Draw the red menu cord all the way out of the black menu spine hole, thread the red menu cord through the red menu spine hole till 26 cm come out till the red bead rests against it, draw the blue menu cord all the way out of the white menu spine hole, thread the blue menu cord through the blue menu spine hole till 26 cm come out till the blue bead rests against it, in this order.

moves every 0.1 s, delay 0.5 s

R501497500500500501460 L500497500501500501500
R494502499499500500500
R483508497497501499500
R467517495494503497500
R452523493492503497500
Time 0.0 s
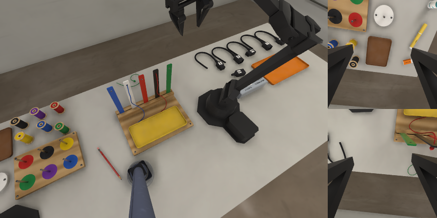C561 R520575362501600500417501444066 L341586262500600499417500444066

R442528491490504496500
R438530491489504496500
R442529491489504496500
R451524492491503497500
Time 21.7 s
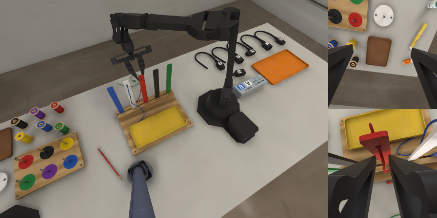C561 R477616345522582447405506469014 L341586262500600499417500444066

hold
R498484501504499505500
R499473502508498508500
R498462503514497511500
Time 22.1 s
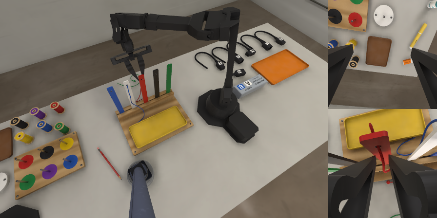C561 R477616345522582447405506469014 L341586262500600499417500444066

R499453503518496514500
R498452502520496516500
R500455501520496516500
R503463496520497516500
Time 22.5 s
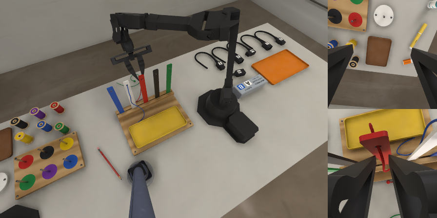C561 R477615346522583449405506469014 L341586262500600499417500444066

R507472490520497515500
R511481483520497515500
R515489478519496514500
R514497480519496514500
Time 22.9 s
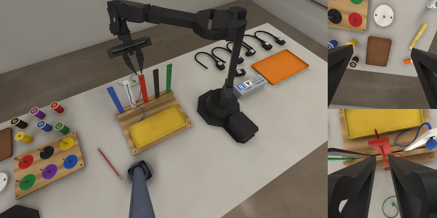C561 R476605347513593467406501466014 L341586262500600499417500444066

R512504484519496514500
R507512492519497513500
R504518498518497513500
R501517502514498511500
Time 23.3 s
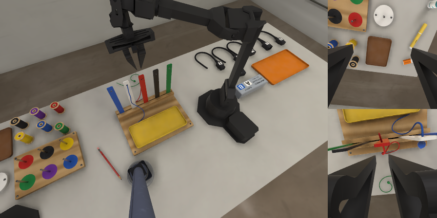C561 R478600344503599485407497463014 L341586262500600499417500444066

R500512504511498509500
R500504503
R501498502503499505500
R501494501
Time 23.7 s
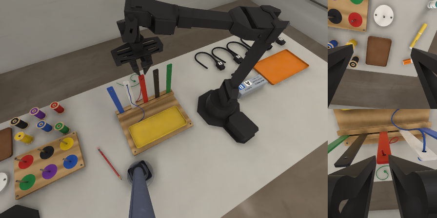C561 R481605338490599508410494458014 L341586262500600499417500444066

hold
hold
R501492500500500503486
hold
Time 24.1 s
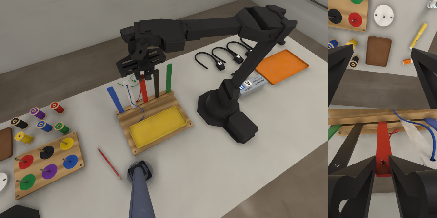C561 R481610339484597517411493456014 L341586262500600499417500444066

hold
hold
hold
hold
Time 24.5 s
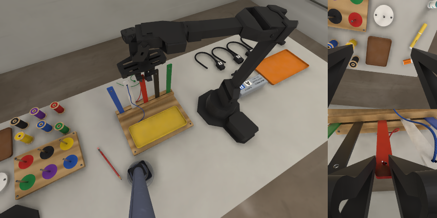C561 R481610339484597517411493456009 L341586262500600499417500444066

hold
hold
hold
hold
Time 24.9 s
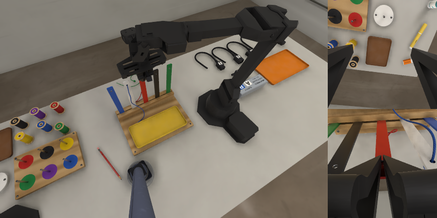C561 R481610339483597517411492455001 L341586262500600499417500444066

hold
hold
hold
R502493499504500505500
R503493496508500506500
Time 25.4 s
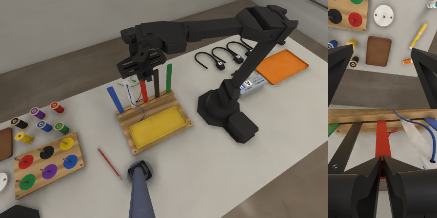C561 R481610339483597517411492455001 L341586262500600499417500444066

R505492492511501508500
R506491488511500509500
R508486484502499507500
R510483482491497504500
R518488477483497501500
R526495470478496499500
R533503465477497498500
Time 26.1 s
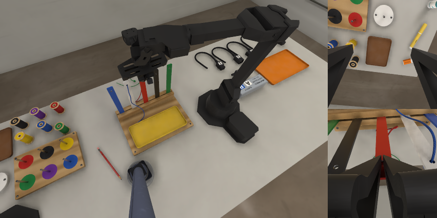C561 R482610337480595525410493456001 L341586262500600499417500444066

R535509463476497497500
R535514464476497497500
R533518466476497498500
R531526468478498498500
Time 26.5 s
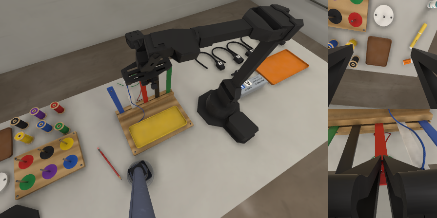C561 R486608331477596517412487454001 L341586262500600499417500444066

R528533470480499499500
R525544472482499498500
R521552474485499498500
R518557478486499498500
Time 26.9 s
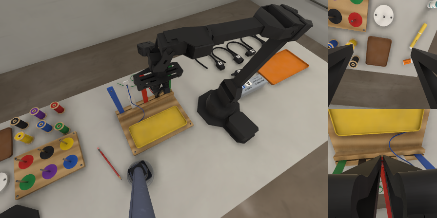C561 R497613319483598492413481455001 L341586262500600499417500444066

R516557481488500499500
R513551486490501499500
R510542489492502499500
R507532492494501499500
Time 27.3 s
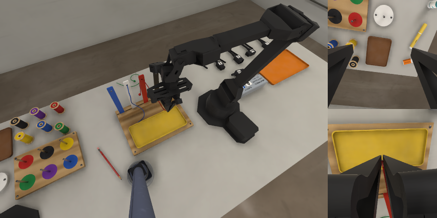C561 R506626310487595471413475458001 L341586262500600499417500444066

R505524493496501499500
R503515496
R502508497
hold
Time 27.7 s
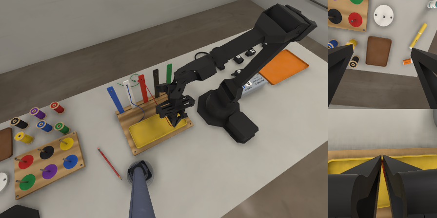C561 R511643305489591459413472460001 L341586262500600499417500444066

hold
hold
hold
hold
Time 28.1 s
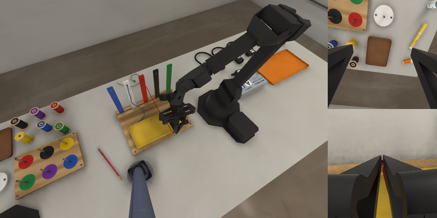C561 R513651303490589456412471462001 L341586262500600499417500444066

R499499499499500501524
hold
hold
hold
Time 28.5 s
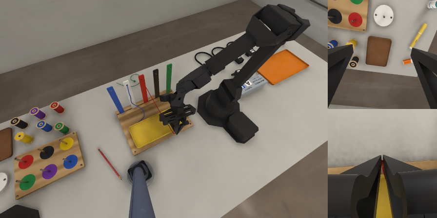C561 R513652303490589456412471462001 L341586262500600499417500444066

hold
hold
hold
R497490499500500501500
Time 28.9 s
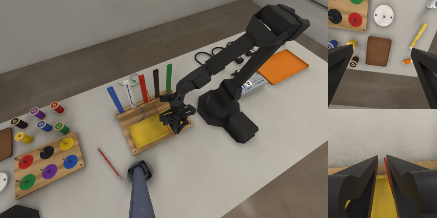C561 R513652303490589455412471462023 L341586262500600499417500444066

R495476499
R492456498501499501500
R490438497501498502500
R489429499502498501500
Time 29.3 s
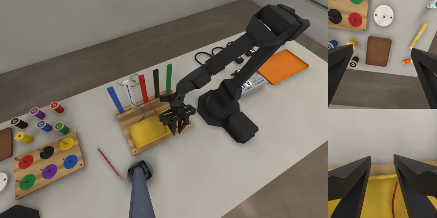C561 R513652303490589455412471462025 L341586262500600499417500444066

R489426502502498500500
R486427507503499499500
R482430514504499498500
R476435522504499498500
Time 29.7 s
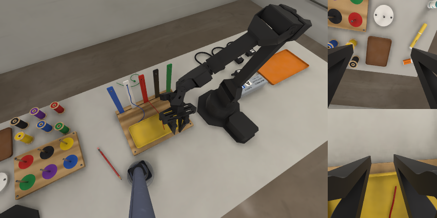C561 R512643303491590457411473462025 L341586262500600499417500444066

R470441529505499498500
R465448535505500498500
R462452538505500499500
R458458540505500499500
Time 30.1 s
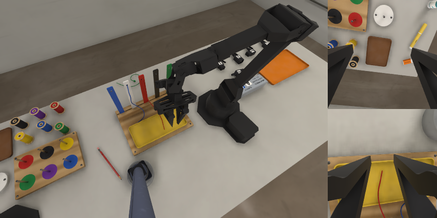C561 R509625304495591459411477460025 L341586262500600499417500444066

R453463541505500498500
R448471540505500498500
R443479537504500498500
R441488534504500498500
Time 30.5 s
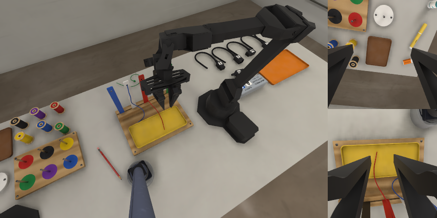C561 R500607313498593464411482458025 L341586262500600499417500444066

R440495533505500498500
R449502532
R462508529504500500500
R476507523
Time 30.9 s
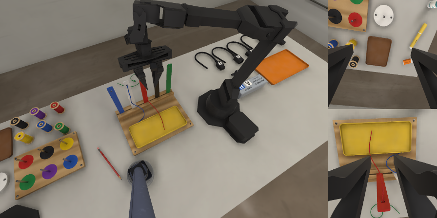C561 R483597327502595470410488457025 L341586262500600499417500444066

hold
hold
R498495502
hold
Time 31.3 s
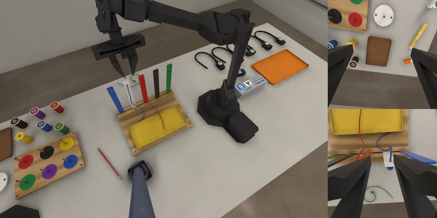C561 R466599336505596474410493457025 L341586262500600499417500444066

hold
R501499501
R503505500
R505515498
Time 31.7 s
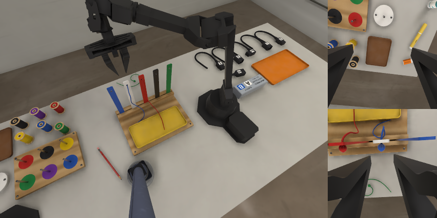C561 R463601339506597475410494457025 L341586262500600499417500444066

R506520495
R506515493
R505508492
R504500494
hold
R502490498
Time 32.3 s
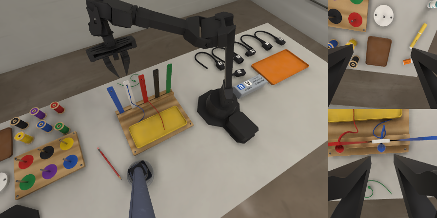C561 R463606339507596475410496457025 L341586262500600499417500444066

hold
hold
R501488499500500504483
hold
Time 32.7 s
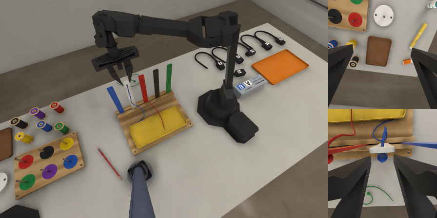C561 R464613338507596475410496457025 L341586262500600499417500444066

hold
hold
R502488498500500504496
hold
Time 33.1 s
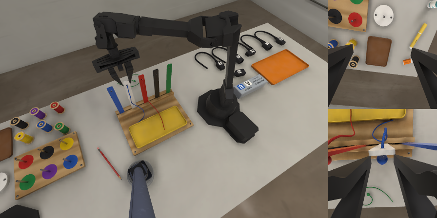C561 R464613338507597475410495457022 L341586262500600499417500444066

hold
hold
hold
hold
R495490509501500503500
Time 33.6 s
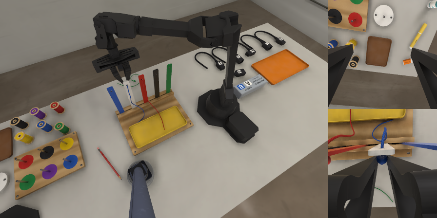C561 R464613338507597475410495457010 L341586262500600499417500444066

R489494520501500502500
R480502535
R474513547502501502500
R472523551502502503500
R473530549503502504500
R474535546
R476539542
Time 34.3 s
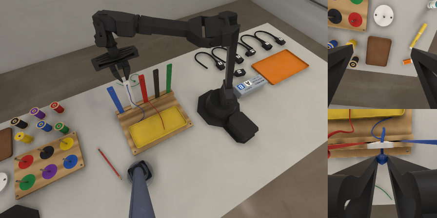C561 R461614343507597475410495456010 L341586262500600499417500444066

R480544538502501502500
R484550533
R489553524502501502500
R493555515
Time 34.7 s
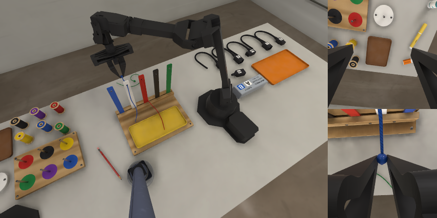C561 R453626358505597477410495458010 L341586262500600499417500444066

R498551504
R500544496
R501534493
R501526492
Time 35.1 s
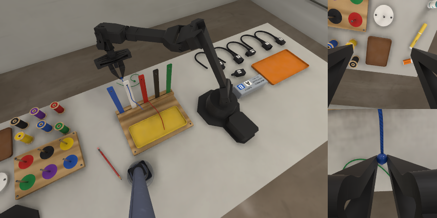C561 R449640367505597478409495458010 L341586262500600499417500444066

R500521492500500501500
R500517494
R500511496
hold
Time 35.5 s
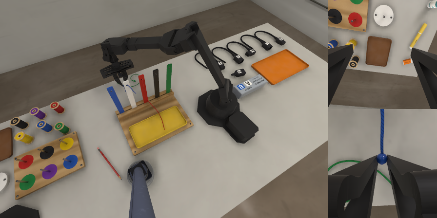C561 R449658368504598479409495459010 L341586262500600499417500444066

hold
hold
hold
hold
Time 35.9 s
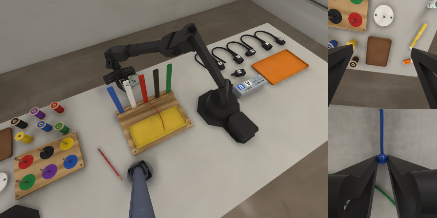C561 R450664366504598479409495459010 L341586262500600499417500444066

R498500498500499501512
hold
hold
hold
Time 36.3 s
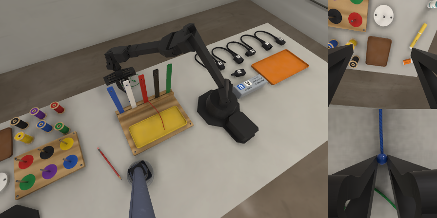C561 R450664366504598479409495459010 L341586262500600499417500444066

R493489498501500503500
R491470502500501505500
R489450504
R490431504498500505500
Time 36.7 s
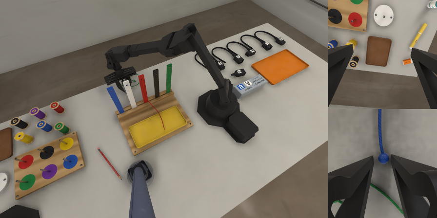C561 R450664367505598478409496459020 L341586262500600499417500444066

R494419500498500504500
R499417492497500504500
R505419482497500503500
R509421474496499503500
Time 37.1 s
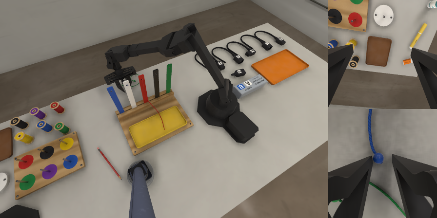C561 R450661367506597478409496459022 L341586262500600499417500444066

R512422468496498503500
R513423465496498503500
R515425464496498503500
R518429462496498503500
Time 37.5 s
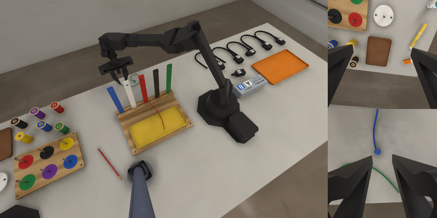C561 R450642365507596474409495459022 L341586262500600499417500444066

R520437460496498502500
R522448460496499501500
R521460464496499501500
R518468471
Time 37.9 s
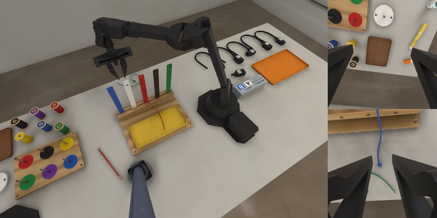C561 R455622354509594469409495459022 L341586262500600499417500444066

R514476480498499502500
R510481488
hold
hold
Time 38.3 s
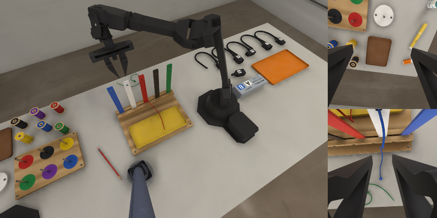C561 R461610344512593465409496458022 L341586262500600499417500444066

hold
hold
hold
hold
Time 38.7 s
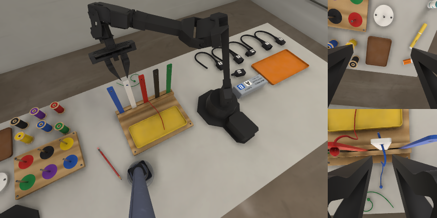C561 R463608339513592463409496458022 L341586262500600499417500444066

hold
hold
hold
hold
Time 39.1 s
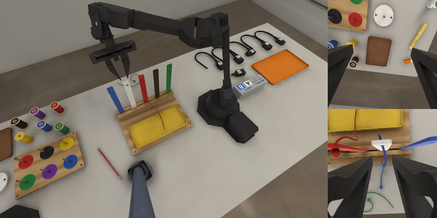C561 R463608339513592463409496458022 L341586262500600499417500444066

hold
hold
hold
hold
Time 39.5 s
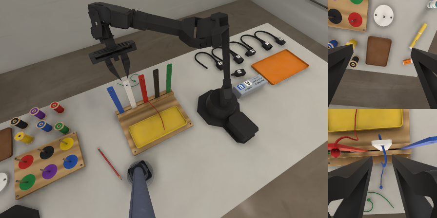C561 R463608339513592463409496458022 L341586262500600499417500444066

hold
hold
hold
R500494501497500501500
